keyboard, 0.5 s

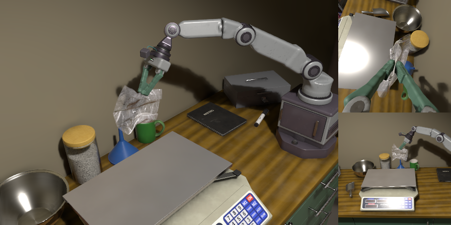R -105 490 939, -46 81 -37, -63 1 78, 1. Camera 844, -2 52 85, 100 4 0

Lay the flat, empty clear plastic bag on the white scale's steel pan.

> z4
